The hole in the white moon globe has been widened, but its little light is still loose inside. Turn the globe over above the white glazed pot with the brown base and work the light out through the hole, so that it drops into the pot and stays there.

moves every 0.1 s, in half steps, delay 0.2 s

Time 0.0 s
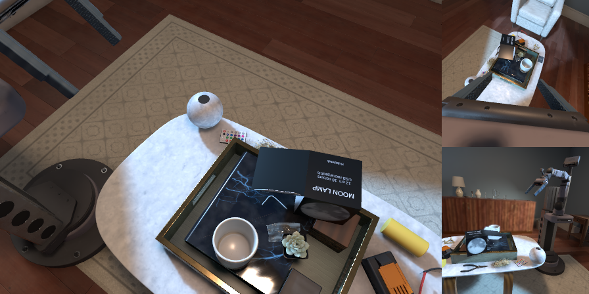C560 R447590343562574474470491405128e329542372

hold
R507506504
R515514512502498499500
R532528525507494498500
R548542538509490498500
R561558550511490497500
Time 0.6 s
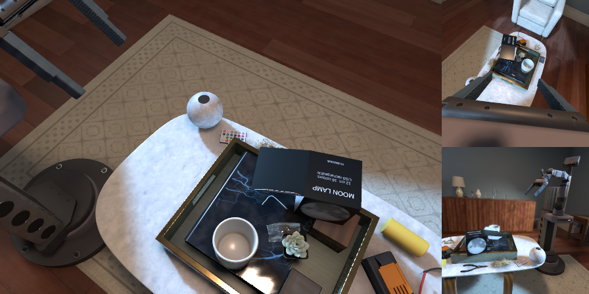C560 R450593345563574476471493404128e330542372

R568570562514488495500
R566578568516488496500
R562582569516490496500
R557588572514492495500
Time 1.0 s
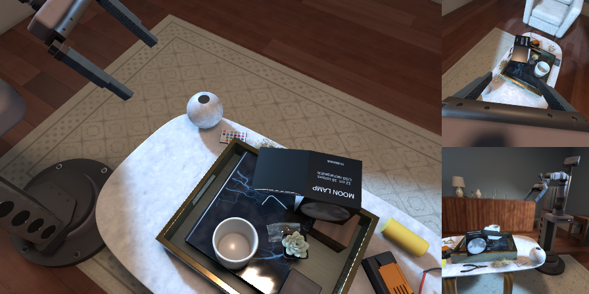C560 R461604355565575486478501402128e340542371

R551590572514492495500
R544592568514492495500
R538596564510492494500
R530600564507490496500
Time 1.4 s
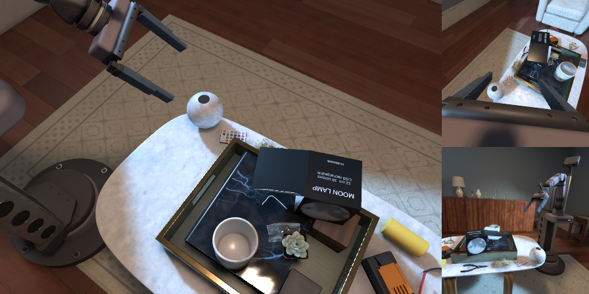C560 R476625372568574499485513402128e356543371

R524604565505490497500
R514604564503488497500
R504606568502488494500
R498596562502488494500
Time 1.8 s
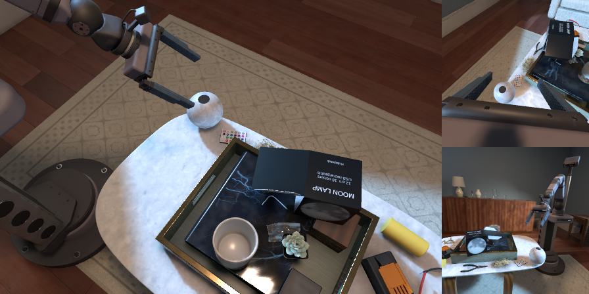C560 R482647385569572507492517402128e371549374

R492584554501490496500
R491566541502492499500
R493544527502494499500
R494524513
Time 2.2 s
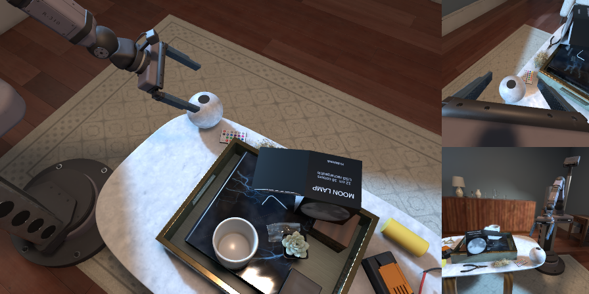C560 R481667397570570513500518402128e384557379

hold
R499500502
hold
R500500500
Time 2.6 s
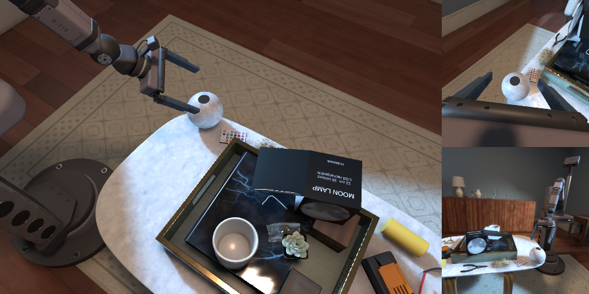C560 R481672400570569515502519402128e388560381

R500504500501500498500
R500510500502500494500
R500522500503498488500
R502530499505496481500
R502538499507496475500
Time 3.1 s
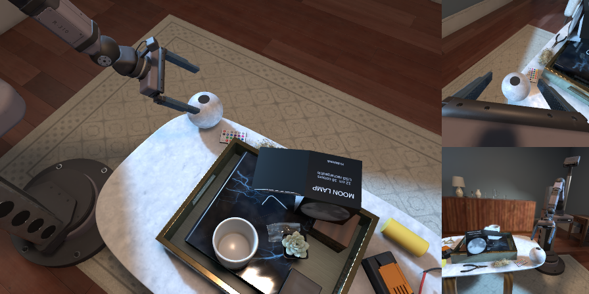C560 R481673400572568515502519402128e389561381

R501546498508498471500
R502550501508498469500
R504550501509496467500
R510544503508498469500
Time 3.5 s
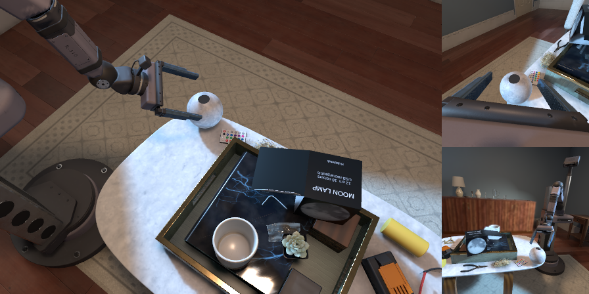C560 R481681400582554519508523403128e398571381

R514540504506500471500
R520536510505502474500
R526534511504504478500
R528528512503504482500
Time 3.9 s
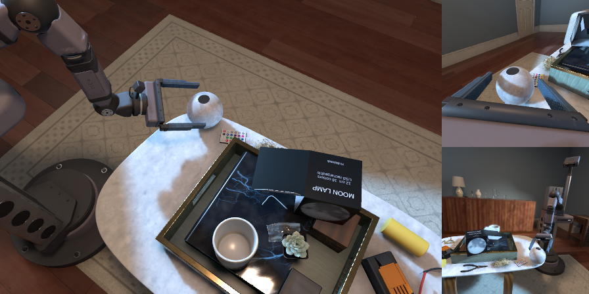C560 R483691400592533523515525404128e409593382

R526526511504504486500
R522522510502502492500
R519518507
R515512506
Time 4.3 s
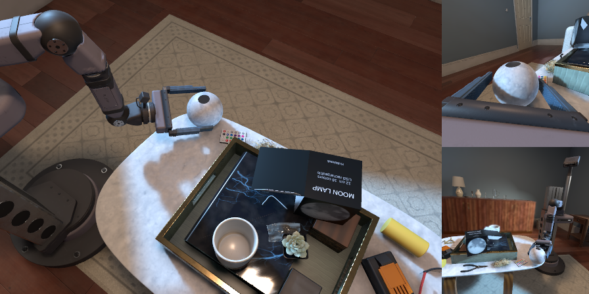C560 R489698403596519521516526405128e412609386

R509506505500500500500
R504504501
R502502501
hold
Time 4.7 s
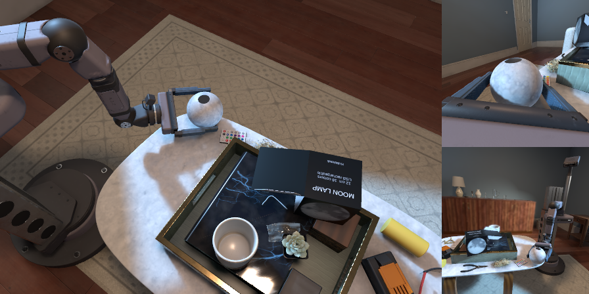C560 R493701404596518521516526405128e413613387

hold
R500500500500500500494
hold
R500500500500500500494
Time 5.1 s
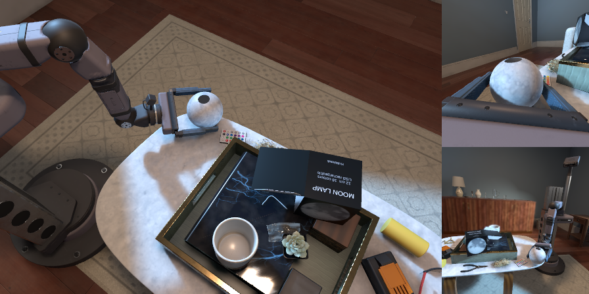C560 R493701404596518521516526405126e413614387

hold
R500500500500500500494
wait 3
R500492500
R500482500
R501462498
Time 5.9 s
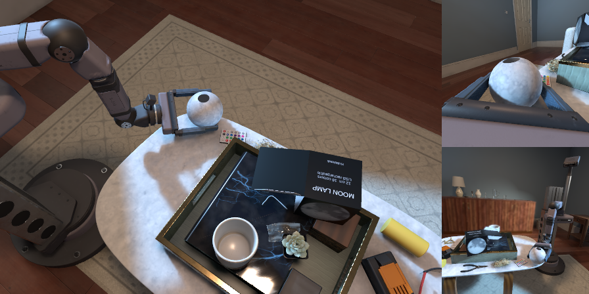C560 R493701404596518521516526405120e413614387

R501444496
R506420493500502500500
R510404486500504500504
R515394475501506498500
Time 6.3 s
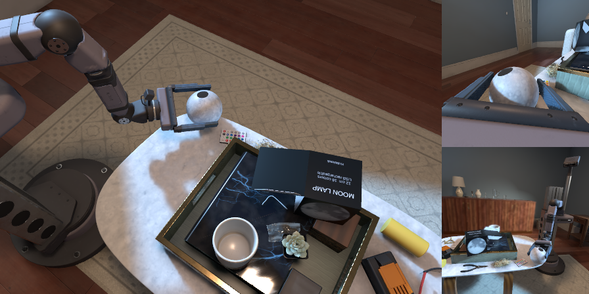C560 R493693404596518521516526405121e412606386

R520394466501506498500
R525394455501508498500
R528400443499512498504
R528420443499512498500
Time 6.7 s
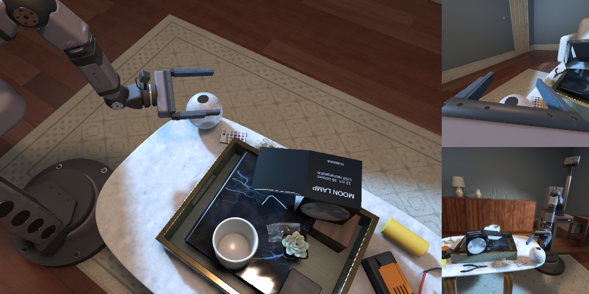C560 R496671399597517517513526404115e407586383

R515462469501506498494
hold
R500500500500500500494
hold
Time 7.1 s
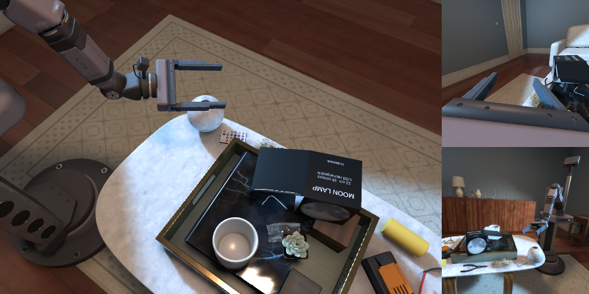C560 R501655389598516511507525403103e401574378

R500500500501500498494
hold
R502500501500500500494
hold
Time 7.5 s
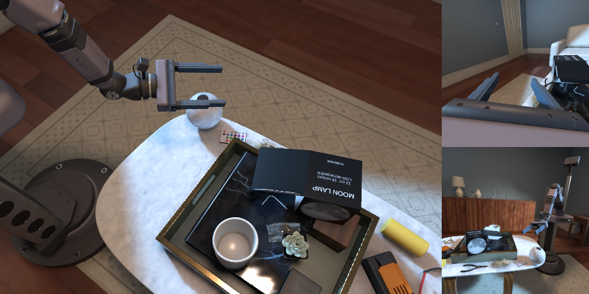C560 R500655388598515511507526404091e401574378

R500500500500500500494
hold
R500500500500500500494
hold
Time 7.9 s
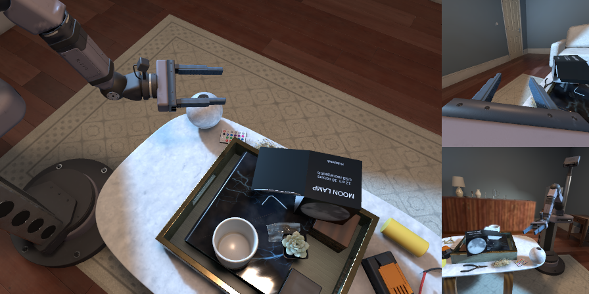C560 R501655389598515511507526404079e401574378

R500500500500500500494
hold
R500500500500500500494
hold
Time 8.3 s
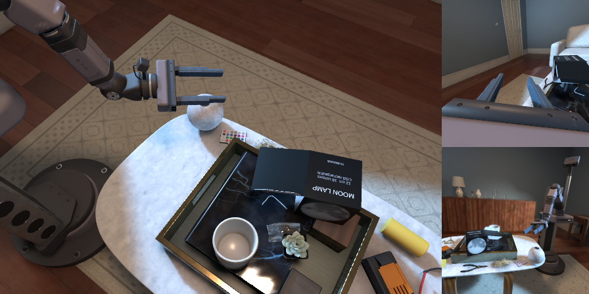C560 R501655389598515511507526404067e401574378

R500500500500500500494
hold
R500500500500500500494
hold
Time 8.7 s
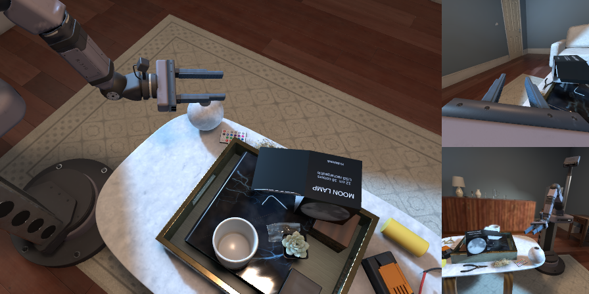C560 R501655389598515511507526404055e401574378

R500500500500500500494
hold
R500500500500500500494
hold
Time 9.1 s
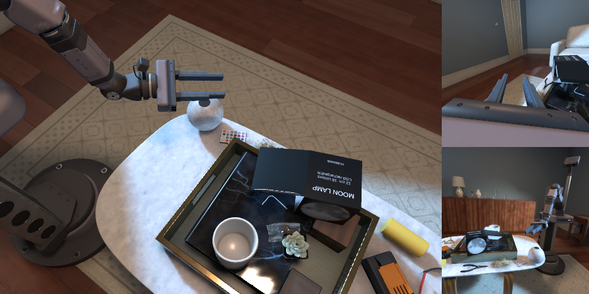C560 R501655388598515511507526404043e401574378

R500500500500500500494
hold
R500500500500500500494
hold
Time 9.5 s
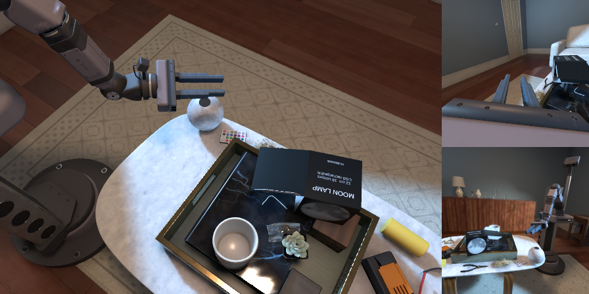C560 R501655388598515511507526404031e401574378

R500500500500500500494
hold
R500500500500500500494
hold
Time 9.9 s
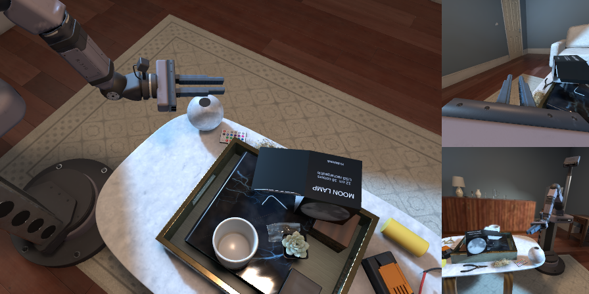C560 R501655388598515511507526404019e401574378

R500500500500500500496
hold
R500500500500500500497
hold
